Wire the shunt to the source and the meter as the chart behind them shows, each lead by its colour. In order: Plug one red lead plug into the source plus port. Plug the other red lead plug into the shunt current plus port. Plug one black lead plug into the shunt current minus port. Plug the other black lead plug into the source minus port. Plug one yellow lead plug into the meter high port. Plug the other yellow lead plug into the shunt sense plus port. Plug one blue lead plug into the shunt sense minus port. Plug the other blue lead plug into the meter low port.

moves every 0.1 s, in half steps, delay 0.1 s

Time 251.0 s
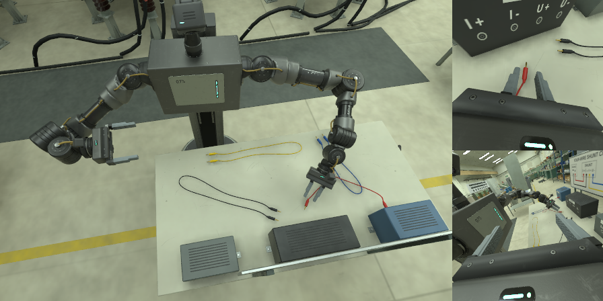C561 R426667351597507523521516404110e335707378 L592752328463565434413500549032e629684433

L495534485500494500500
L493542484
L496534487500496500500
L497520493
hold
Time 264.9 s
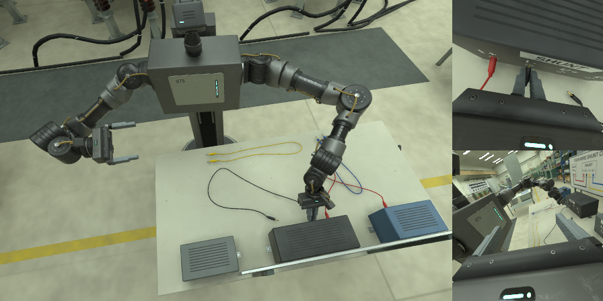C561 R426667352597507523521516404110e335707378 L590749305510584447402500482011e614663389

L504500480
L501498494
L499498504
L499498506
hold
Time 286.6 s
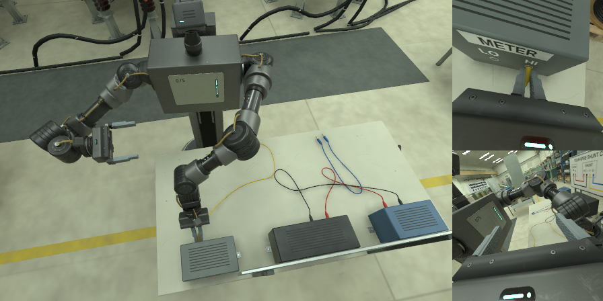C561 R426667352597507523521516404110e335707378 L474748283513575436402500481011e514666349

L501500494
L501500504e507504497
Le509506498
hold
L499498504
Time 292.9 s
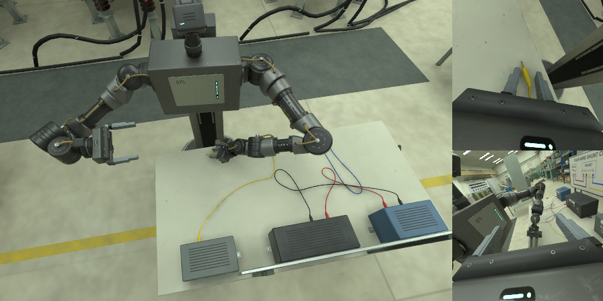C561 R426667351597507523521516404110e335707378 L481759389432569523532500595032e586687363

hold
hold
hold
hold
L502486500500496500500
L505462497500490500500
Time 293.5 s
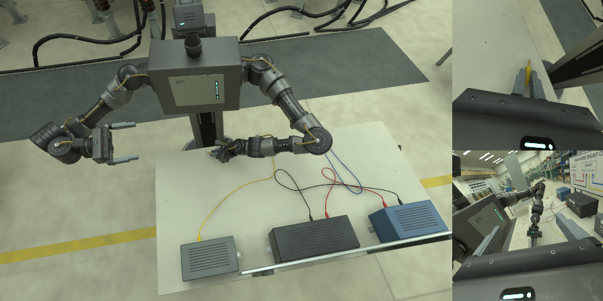C561 R426667351597507523521516404110e335707378 L481759389432569523532500595011e586687363

L513438484500482500500
L525426466500474500500e541432520
L539440438500466500500e556438536
L550468412500462500500e564458547
L558500395500460500500e565488554
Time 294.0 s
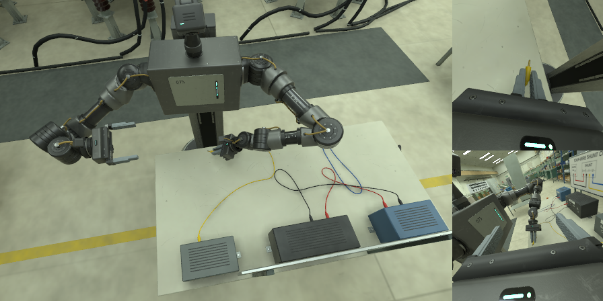C561 R426667352597507523521516404110e335707378 L487746381429569509513500599011e597675369

L563514390500460500500e555498552
L565518389500458500500e547504548
L566518395500458500500e538504542
L566516403498458500500
L564512413498458500500
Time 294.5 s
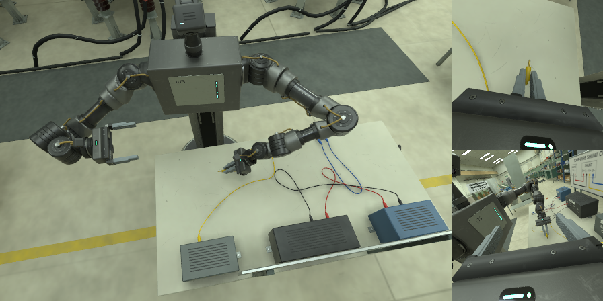C561 R426667351597507523521516404110e335707378 L500749358429569488483499599011e606675378

L564508425500458500500
L564504433500456500500
L565500442500456500500
L565498450498456500500
L563496460498458500500e521492529
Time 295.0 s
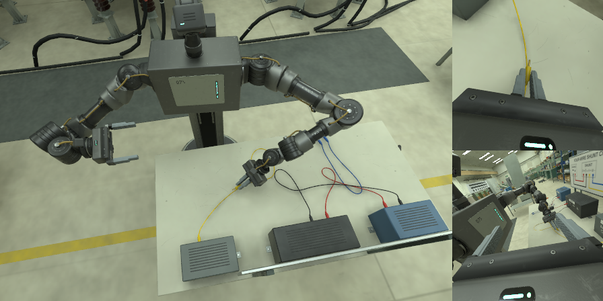C561 R426667351597507523521516404110e335707378 L516750340437569464450499587011e613676386

L564494466500458500500e519492528
L563492470500458500500e513492525
L562492474500458500500
L562490476500458498500
L564490478500458498500
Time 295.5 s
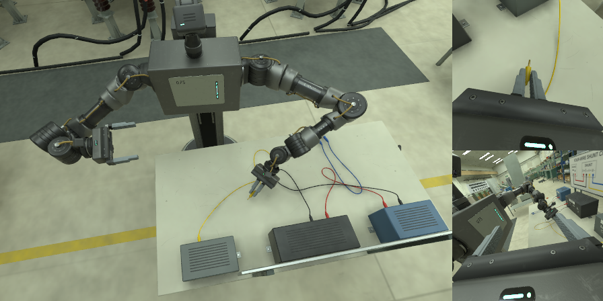C561 R426667351597507523521516404110e335708377 L532749331455569443422499562011e618675394

L564490478500458500500
L564490478500456500500
L564490478500456500500
L564490478500458498500
L566490478500458498500
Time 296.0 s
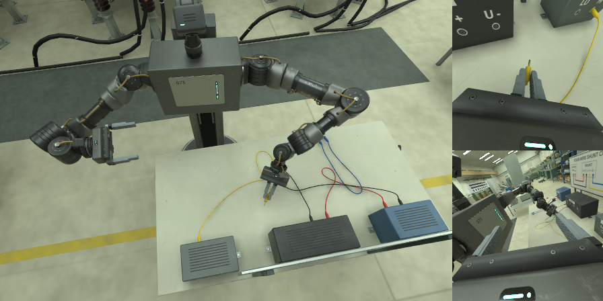C561 R426667351597507523521516404110e335708377 L546747327475569432406499535011e619673397

L565490480500458498500e493476484
L565492480500456500500e488472477
L563492480500456500500e482470470
L562498476500460500500e482476470
L558508467500466498500
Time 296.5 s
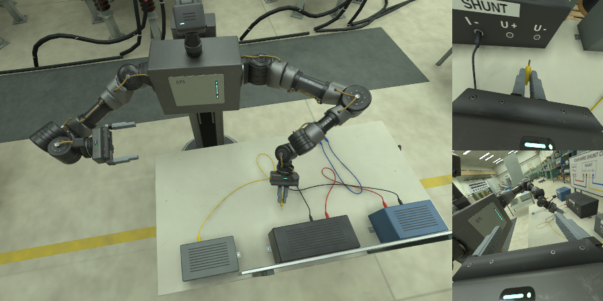C561 R426667352597507523521516404110e335707378 L561745322499569428400499500011e617668394

L544518462500474498500
L527522465
L511518476500494500500
hold
L500502498
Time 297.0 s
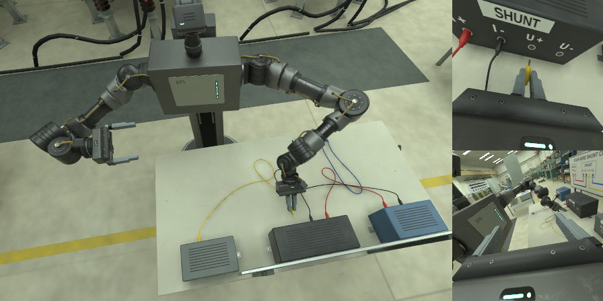C561 R426667351597507523521516404110e335707378 L570748314513569429402500482011e614668388

hold
hold
hold
L503500486
L505500475
L505500466
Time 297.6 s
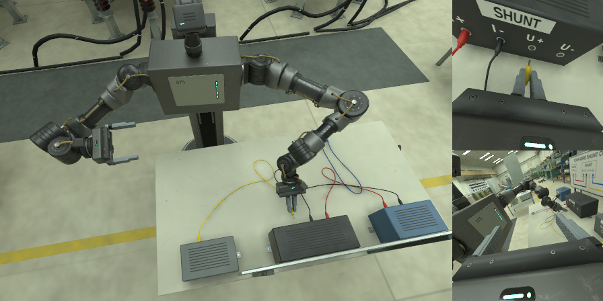C561 R426667351597507523521516404110e335707378 L571748313513569429402500482011e614668388

L505500466
L504498470
L505498475
L505498475
L505500473
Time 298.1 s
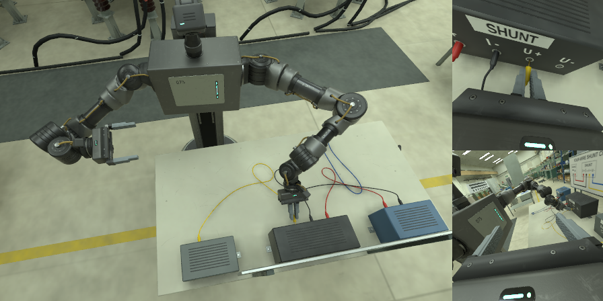C561 R426667351597507523521516404110e335707378 L572748305513569429402500482011e611668385

L506500469
L507500467
hold
hold
L503500495e499492496
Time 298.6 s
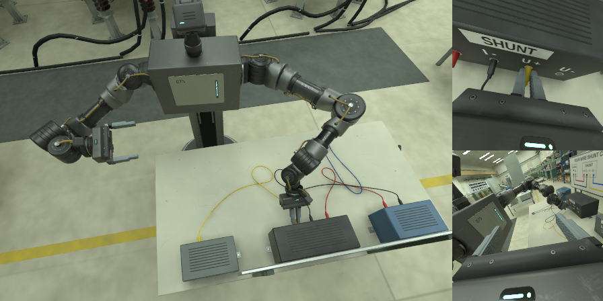C561 R426667352597507523521516404110e335707378 L573748302512571430402500482011e610669383

L501500504e502492502
L501498506e504496503
L499498506e504502503
Le502502500
hold
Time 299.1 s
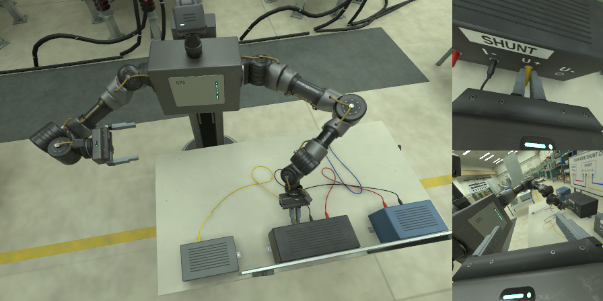C561 R426667351597507523521516404110e335708378 L572748302513569429402500482011e610668383

hold
L499498504500500500521
hold
hold
hold
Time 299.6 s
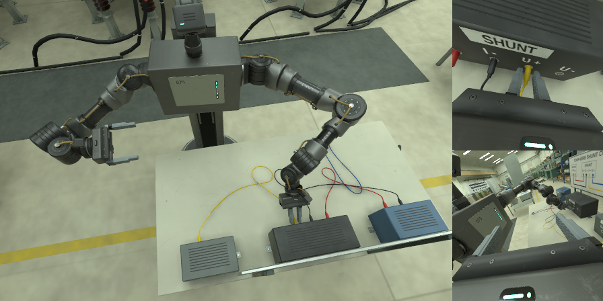C561 R426667351597507523521516404110e335707378 L572748302513569429402500482029e610668383

hold
hold
L498492508
L496474520
L491454537
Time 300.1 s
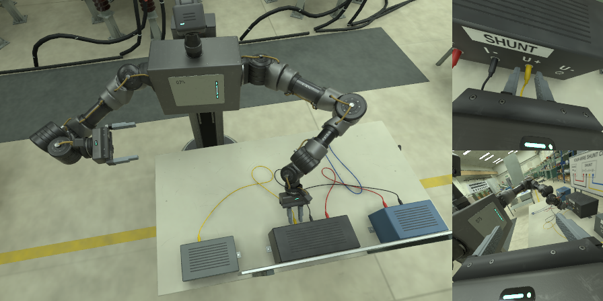C561 R426667351597507523521516404110e335707378 L572747303513569429402500482032e611667384

L483444556
L476448569
L474460570
L476474560
L481486543
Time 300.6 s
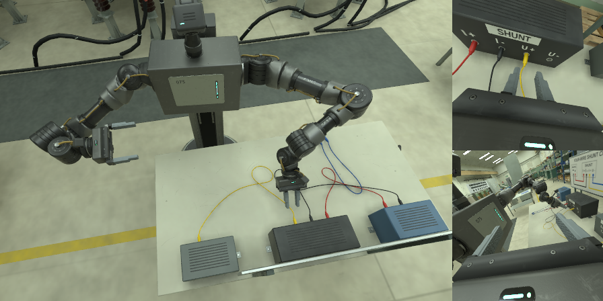C561 R426667352597507523521516404110e335707378 L568736317513569429402499482032e613661388

L488492528
hold
L499500504
hold
hold
B500500495
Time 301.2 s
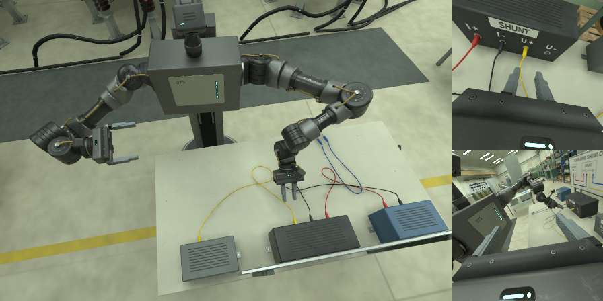C561 R426667351597507523521516404110e335707378 L566735322513569429402500482032e612658386

B500500481
L498500500 B500500462
R494500501 L494498499 B500500449
B500500446
B500500455
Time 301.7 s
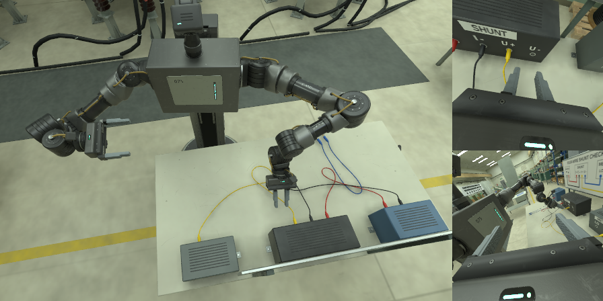C561 R418667356599507514513516402110e329707390 L554735314506569428400499491032e605658374

B500500474
L506502500
R508500498 L508502500
hold
hold
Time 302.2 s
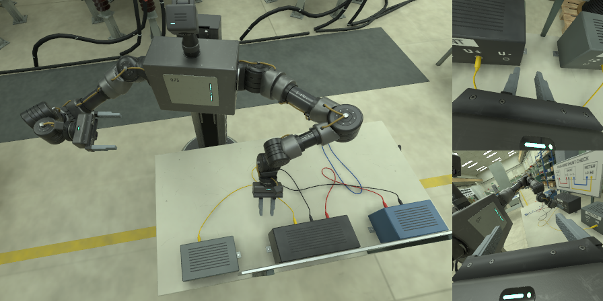C561 R409667361600507505504516401110e324707403 L541735307500569428400500499032e597658362

hold
hold
hold
L502498500
L500480498
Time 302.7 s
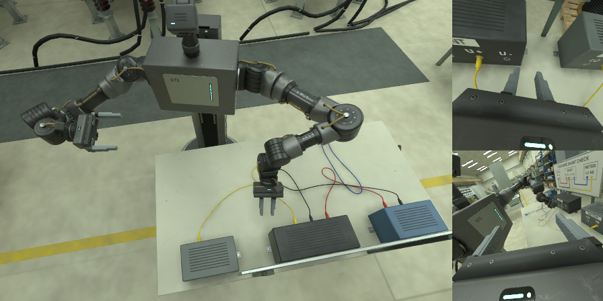C561 R409667360600507505504516401110e324707402 L541735307500569428400500499032e598658363

L498458494
L498430488
L498414486
L498414486
L498428488e492448512
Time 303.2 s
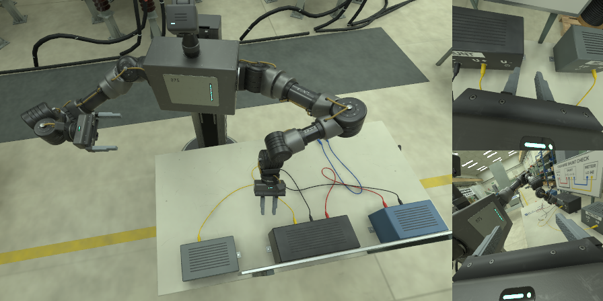C561 R409667360600507505504516401110e324707402 L541722305500569428400499499032e598649365

L500446490
L500462494
L500480498
L500492500
hold
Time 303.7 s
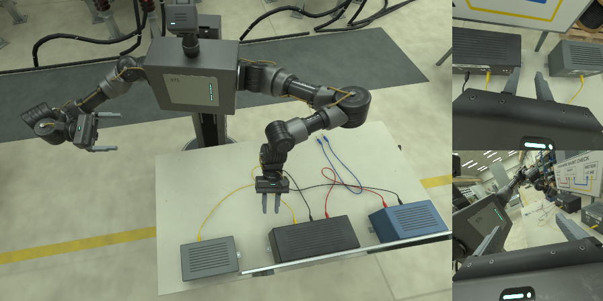C561 R409667360600507505504516401110e324707402 L541712303500569428400500499032e597643367

hold
hold
B500500504
B500500512
B500500521
L504500500 B500500530
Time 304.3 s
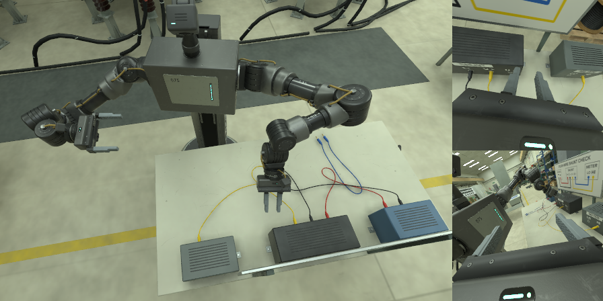C561 R411667359599507507506516401110e325707400 L544711305502569428400500497032e598643368

R504500500 B500500538
L504500502 B500500547
B500500554
B500500560
R502498500 B500500566
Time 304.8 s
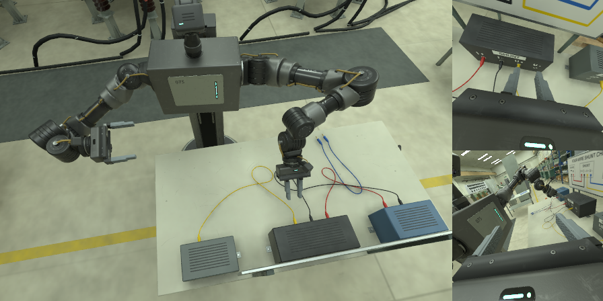C561 R427667351597507523522516404110e334707380 L567712319513569429402500481032e609643388

B500500571
B500500577
R502500501 L501500503 B500500581
B500500584
B500500586
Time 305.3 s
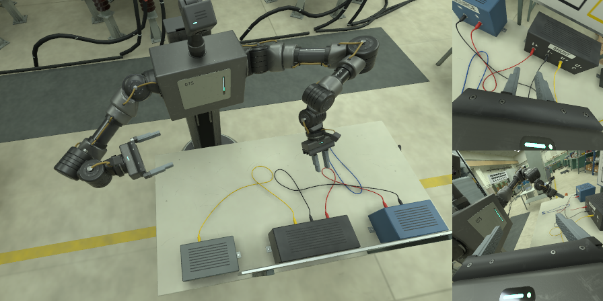C561 R456667344587507548547516413110e357707348 L599712350531569435410500456032e621643427

R500500500 B500500588
B500500587
B500500585
L500498500 B500500586
B500500582
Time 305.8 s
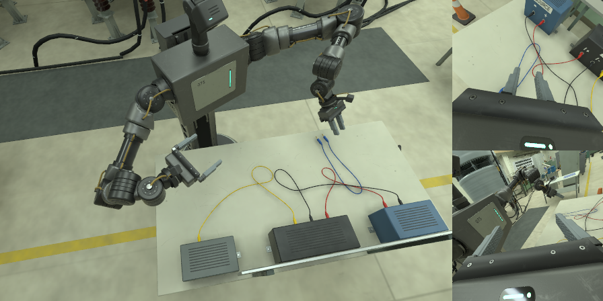C561 R493667345566507575573516434110e403707314 L627712399551569449430500429032e621643484

B500500580
B500500574
B500500569
B500500564
L499500498 B500500557
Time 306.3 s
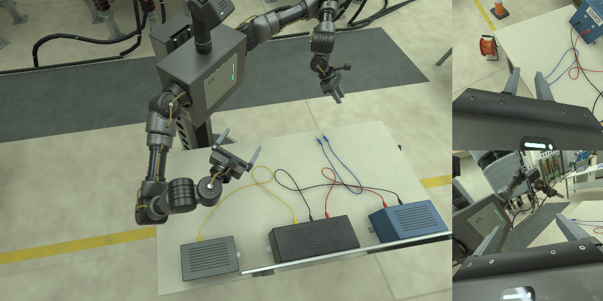C561 R519667355546507588587516453110e435707303 L635712439562569463449500414032e610643516

R497500499 B500500550
B500500543
L499500498 B500500533
B500500526
B500500517
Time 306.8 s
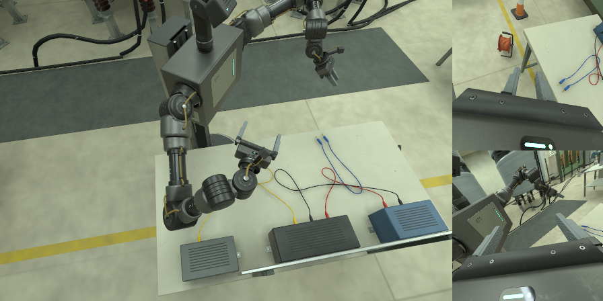C561 R533667364532507594593516467110e461707300 L635712465567569473463499407032e597643539

R497500497 L501498496 B500500508
hold
hold
R500500500 L498500501
hold
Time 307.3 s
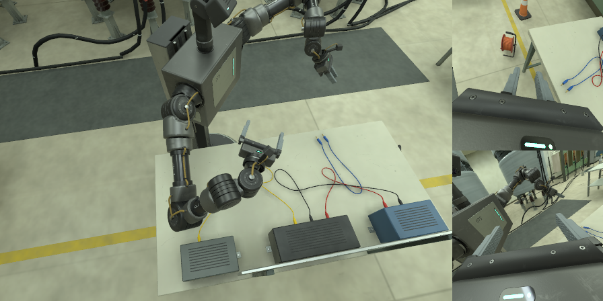C561 R535667364530507595594516469110e466707299 L635711468568569475466500406032e595643543

hold
hold
hold
R518518509494498500460
R539536520488496502460
R566558532480494503460
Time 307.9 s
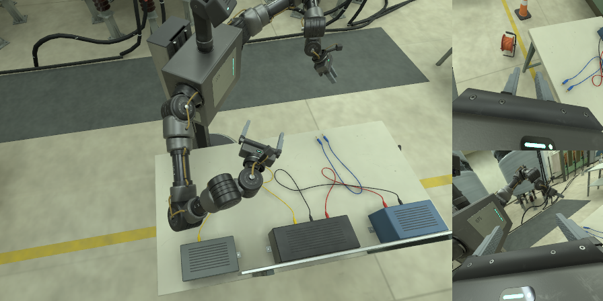C561 R536668365530508595594516469107e466707299 L635711468568569475465500406032e595643542

R581572537476492504460
R589582543472492504460e588466509
R589584543472492504462e584458511
R589584541471494502500e580450510
R588584539471494502500e583454518
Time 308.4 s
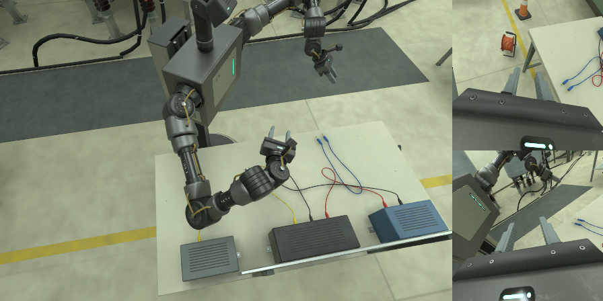C561 R554684374523526594595513473041e485700301 L635712468568569475466500406032e595643542

R590584540469494502500e587448525
R592582540469494502500e591454536
R593582542471494502500e591452542
R590584540471496502500e593454548
R592582538471496502500
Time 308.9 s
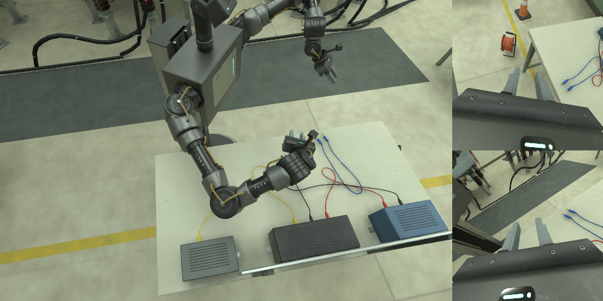C561 R575704384516547586597509477032e506689308 L635712468568569475466500406032e595643542

R592582538468496500500
R592582540470496500500
R593582542470496500500
R592582540470496500500
R594582539470496500500
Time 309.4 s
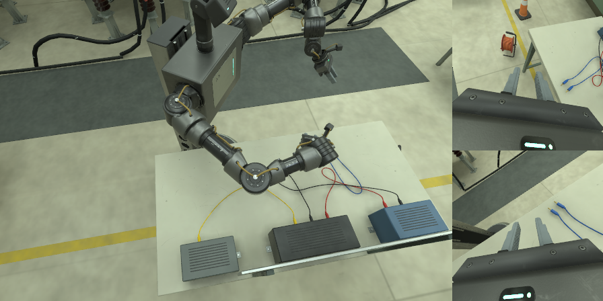C561 R596724393512566574598505480032e528681325 L635712468568569475466500406032e595643542

R592584540470496500500
R589584541473496501500
R575580537477498500500e563492673
R561572534480498498500e541508647
R536558523486500496500e516520583
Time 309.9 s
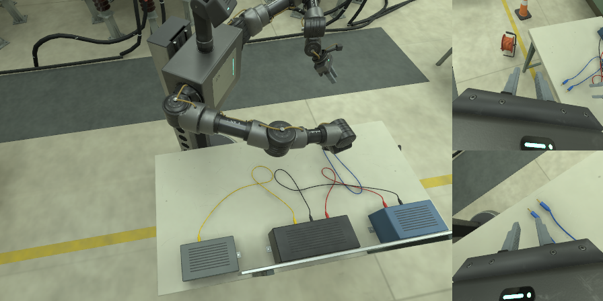C561 R617743402508581559599502483032e548675362 L635712468568569475466500406032e595643542

R519542517e506522540
R506524506e502514506
R503512503500500500500e501506502
hold
hold
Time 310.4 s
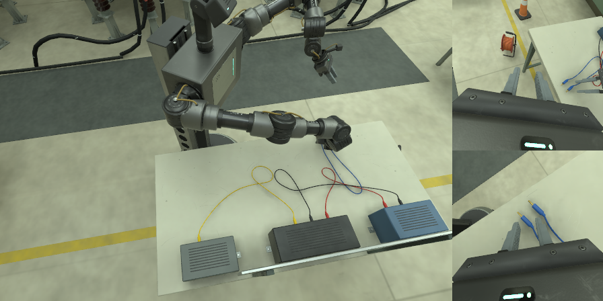C561 R622752405509584554599500483032e550679373 L635712468568569475465500406032e595643542

hold
R499510503500506500500
R498518507500510500500
R498528513500514500500e495514472
R501528515502514499500e493518475
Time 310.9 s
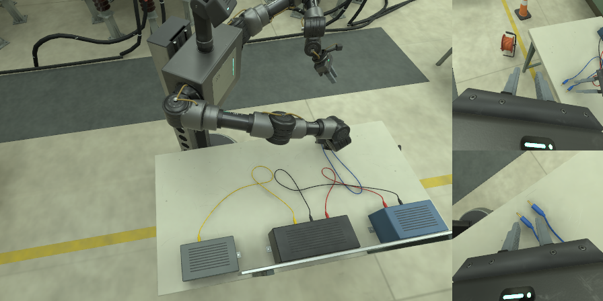C561 R622754406510584553598500480032e550679372 L635712468568569475465500406032e595643543

R502528512502510499500e495518487
R501524508
R502514506
hold
hold
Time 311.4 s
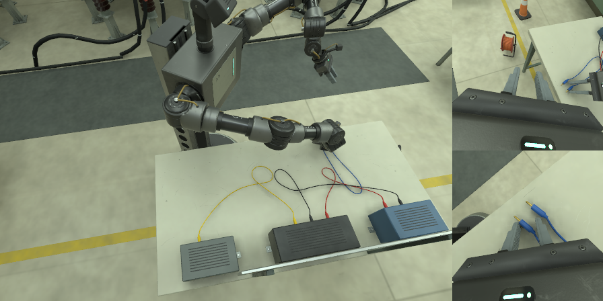C561 R622760408514584553597500474032e549683370 L635712468568569475465500406032e595643543

hold
hold
hold
hold
hold
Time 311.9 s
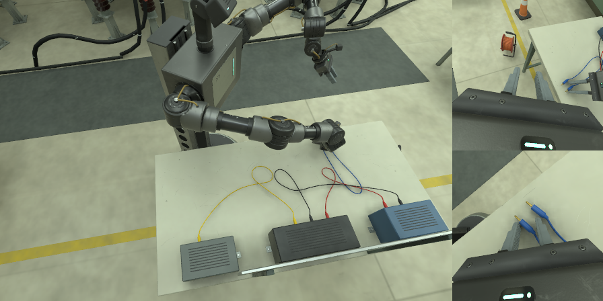C561 R622760409514584553597500474032e549683370 L635712468568569475465500406032e595643543

hold
hold
hold
hold
R500500500500502500468
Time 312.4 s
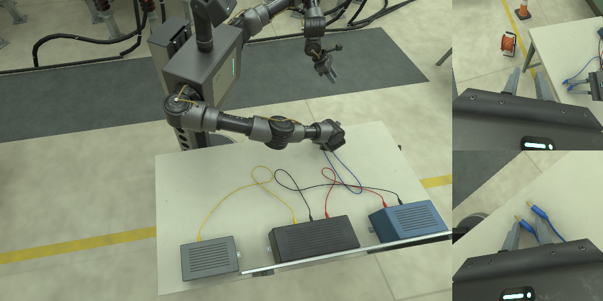C561 R622760409514584553597500474032e549683370 L635712468568569475465500406032e595643543

hold
hold
hold
R500500500
R499482496500504500500
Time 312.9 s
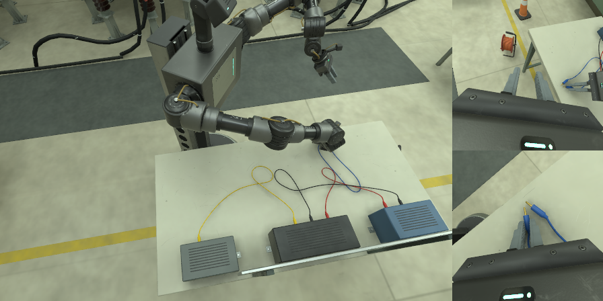C561 R622760409515584553596500473010e549683370 L635712468568569475465500406032e595643543

R497456492500510500500
R494432483500520500500
R488422472500530500500
R480438462500538500500
R471462455500540500500
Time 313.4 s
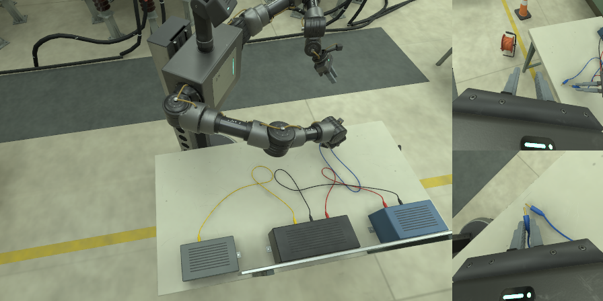C561 R621748405522584549591500459010e544676352 L635712468567569475465500406032e595643543

R466486452500542500500
R465494449500542500500
R465498449503542501500
R463500449503542501500
R463500449500542500500
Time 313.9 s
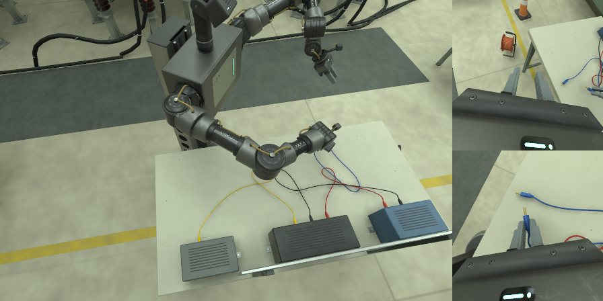C561 R614744395537584540574500433010e536679335 L635712468567569475465500406032e595643543

R463500449500542500500
R463500447500544500500
R463500447500544500500
R463500447498542501500
R463500447498542501500
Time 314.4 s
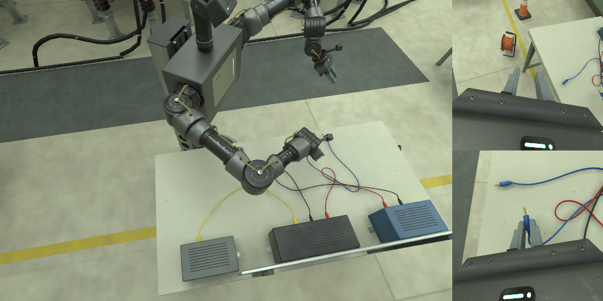C561 R605744382549583525546500411010e526682323 L635712468567569475465500406032e595643543

R463500447501542502500
R461500448501542502500
R460500446500542500500
R461500448498542501500
R460500446500544500500
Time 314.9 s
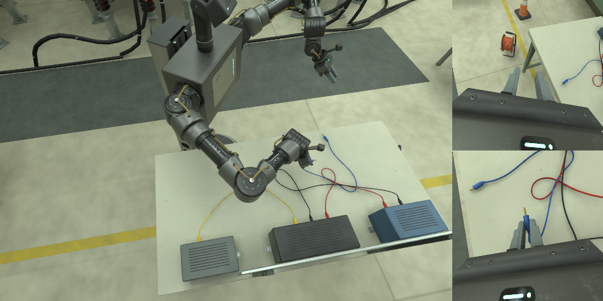C561 R596744370554584508513500401010e520682317 L635712468567569475465500406032e595643543

R461500448500544500500e494472494
R460500446500544500500e497450491
R460498446499542503500e504434499
R458498447499542503500e506430504
R458500447501544502500e507430508
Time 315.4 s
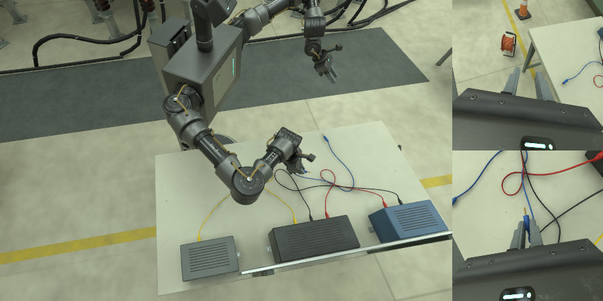C561 R585744356553584486475500403010e518671315 L635712468568569475465500406032e595643543

R456500448500544500500e506430511
R456498448500544500500e510430518
R456500446498544501500e512434521
R456498448499544503500e513436525
R456500448501544502500e510452522
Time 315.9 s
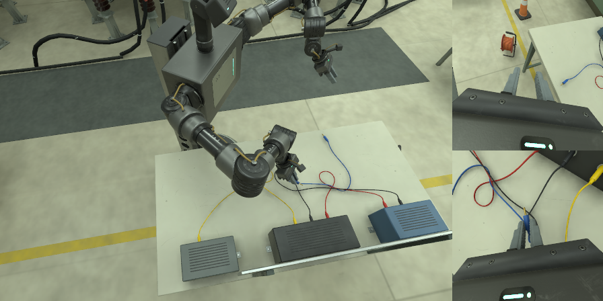C561 R576744345546584470445501416010e519658317 L635711468568569475465500406032e595643542

R456498448501542502500e508452523
R454500448500542500500e503464514
R454498448500542500500e501478510
R455500450500544500500e501480508
R454500448499544503500e501476510
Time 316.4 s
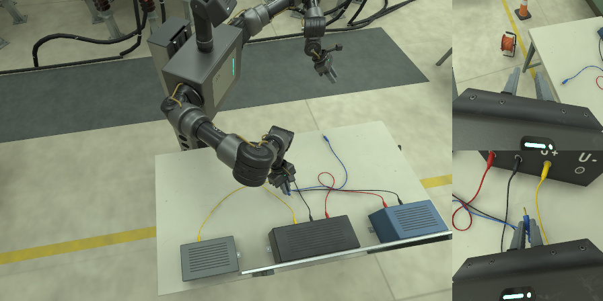C561 R566744332533584457420501440010e520648321 L635712468568569475465500406032e595643542

R455498450499542503500e498480505
R455498450500542500500e492492496
R460508446500540500500
R466518440500534500500
R479526446500524500500
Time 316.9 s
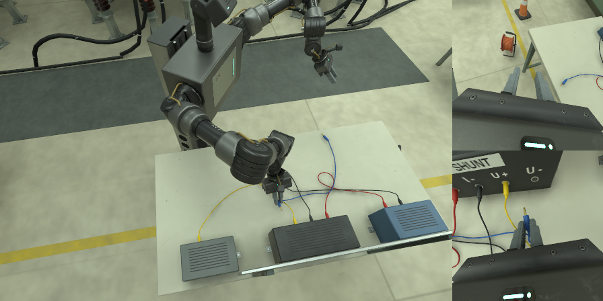C561 R555745319514584447403500474010e518646319 L635712468568569475465500406032e595643542

R491524456500512500500
R500518475
hold
hold
hold
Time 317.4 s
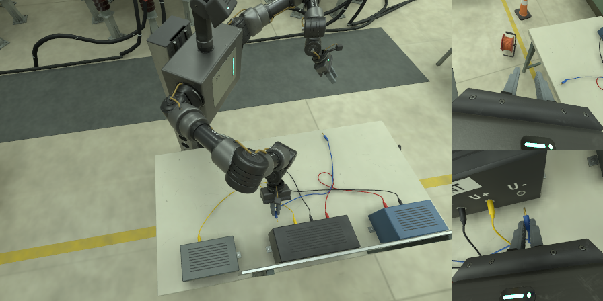C561 R553749311510584447402500482010e516649317 L635712468567569475465500406032e595643542

hold
R504498486500502500500
R506498475
R507498466
R506500468
R505500471
